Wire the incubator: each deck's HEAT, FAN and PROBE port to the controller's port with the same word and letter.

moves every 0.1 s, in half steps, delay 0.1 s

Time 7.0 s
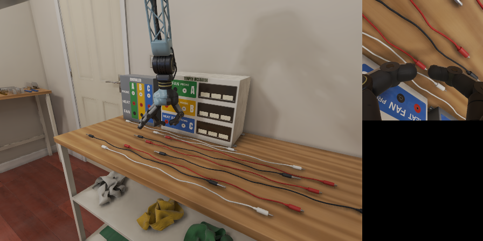C520 R484578450504600504403505478015t500479658i530625657m500518660r470625657e468400410

R503514518501432504500e567520482
R506514518502432506500e567526482
R506516518502434506500e567528480
R504520519499434506500e566538481
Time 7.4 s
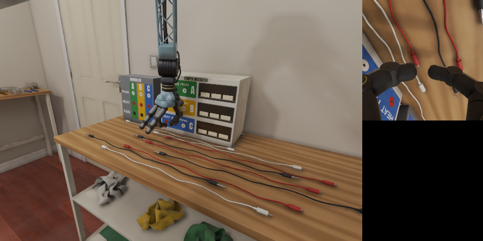C520 R485581454498600505425502434015t500479658i530625657m500518660r470625657e480404407

R506524521499438506500
R506526521500458503500
R504526519501480502500
R500516513
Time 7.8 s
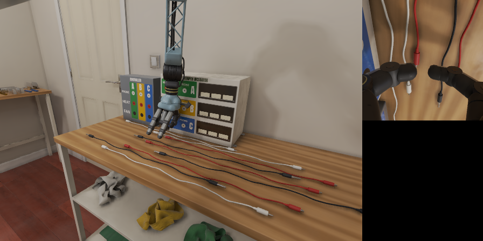C520 R486586458494600503454500411015t500479658i530625657m500518660r470625657e492413404

hold
hold
hold
R501524504500498500500
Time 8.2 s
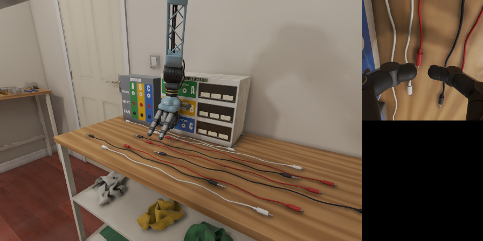C520 R486587459494600503455500411015t500479658i530625657m500518660r470625657e493415404

R502550506
R501562504500498500500
R501554504500498500500
R501538502
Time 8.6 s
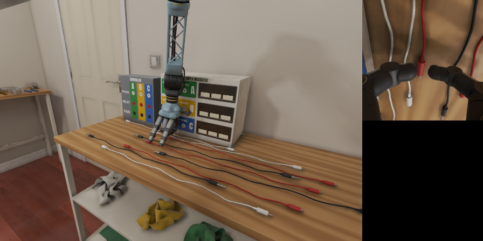C520 R486597460494600503456500410015t500479658i530625657m500518660r470625657e493423405

R502526499
R500512500
R499504498
R499504498
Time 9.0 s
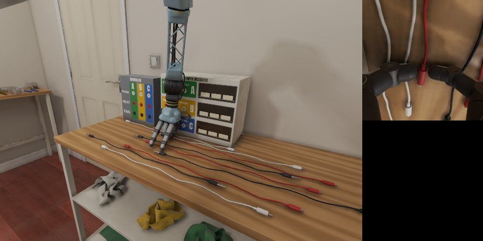C520 R487601461494600503457500410015t500480657i530625657m500518660r470625657e493429406

Rt500499501
Rt500501501m500499501
Rt500504501m500496501
R499506498
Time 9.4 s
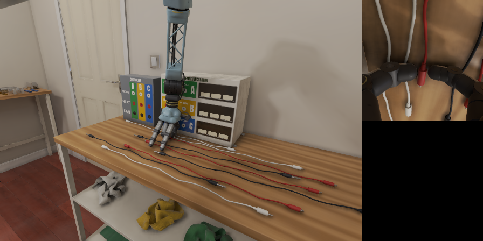C520 R487601461494600503457500410014t500480657i530625657m500518660r470625657e493429406

Rt500505500m500495500
Rm500495500
Rt500503498i500499501m500494497r500499501
Rt500511493i500494505m500481488r500494505
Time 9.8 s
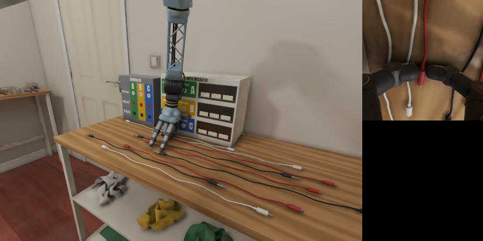C520 R487601461494600503457500410008t500483658i530625657m500514660r470625657e493429406

Rt500519488i500493506m500470479r500493506
Rt500521487i500493506m500469477r500492506
Ri500492506r500492506
R500506497m500470478r500492506
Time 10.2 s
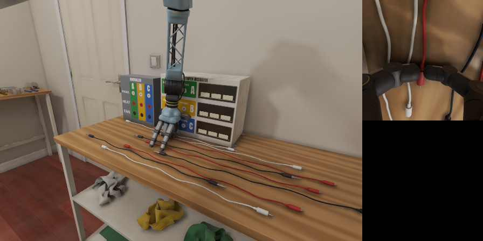C520 R487601461494600503457500410004t500484656i530622660m500511658r470618663e493429406

Ri500492506r500492505
Ri500492506m500469477r500492505
R500498500t500521487r500492505
R500488500i500492506r500492505
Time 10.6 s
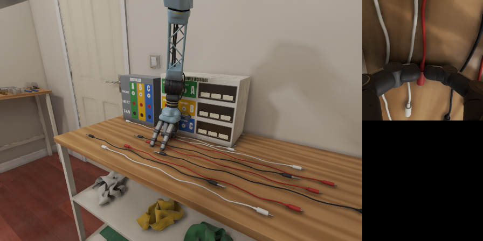C520 R486601460493600501457498410004t500484656i530619662m500511659r470613665e493430406

R503474500i500492506r500492505
R504462499i500492505r500492505
R504460499i500492505r500492504
R503468498i500492505r500492504
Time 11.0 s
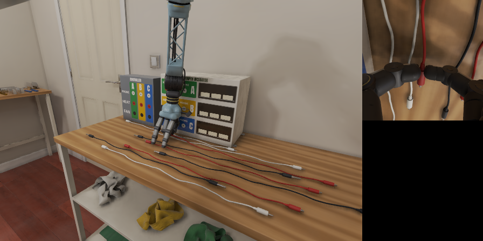C520 R487596460494600503457500410003t500485657i530609669m500512659r470604671e494425405

R502484499i500492505r500493504
Ri500492504r500495503
hold
Ri500495502r500498501
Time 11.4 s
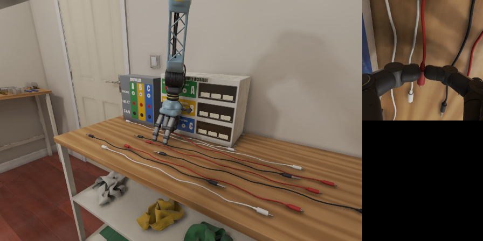C520 R487593460494600503457500410003t500485657i530599674m500512659r470596676e494421404

Ri500509495r500509496
Ri500520488r500520488
Ri500520487r500520488
Ri500518487r500519486
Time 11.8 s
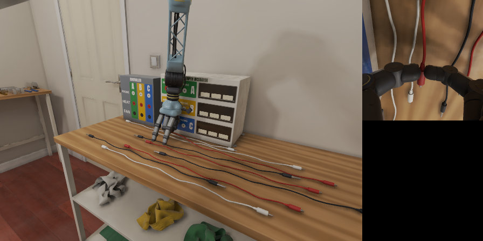C520 R487593460494600503457500410003t500485657i530610668m500512659r470608670e494421404

Ri500513490r500515488
hold
hold
hold
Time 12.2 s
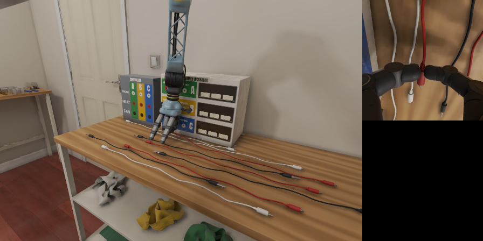C520 R487593460494600503457500410003t500485657i530626656m500512659r470626656e494421404

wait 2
R497476500501514502500
R491456502502532503500
R484452505502550503500
R472468506502560503500e454458515
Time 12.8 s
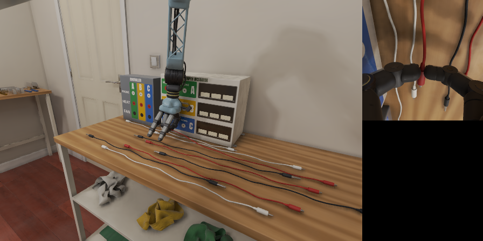C520 R487588460493600504447500415003t500485657i530626655m500512659r470626656e494416404

R464482509502566503500
R463492510504568502500
R466498508504568502500
R466500508506566501500
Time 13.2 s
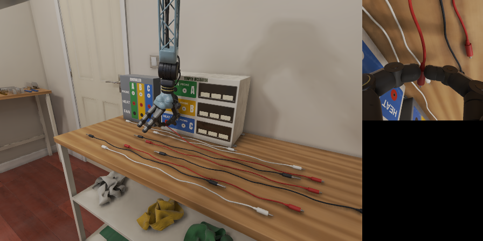C520 R480584462494599510415500448003t500485657i530626655m500512659r470626655e483409407

R466502511506566501500
R465506514506566501500
R470510520504566499500
R475514526506566498500
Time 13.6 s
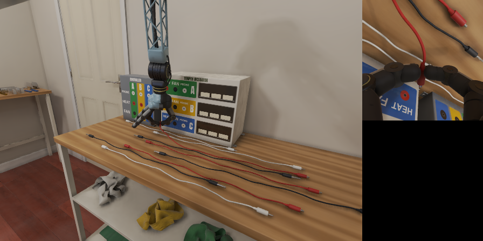C520 R473584465499599515400500494003t500485657i530626655m500512659r470626655e469408412

R485518536506566498500
R498520541505560496500
R509518538503536498500
R512516529
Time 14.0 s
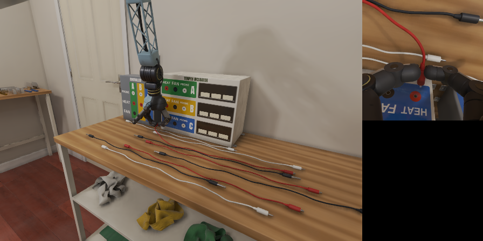C520 R470588472507598517409500540003t500485657i530626655m500512659r470626655e451413417

R512508516
hold
hold
R499500498500500500500
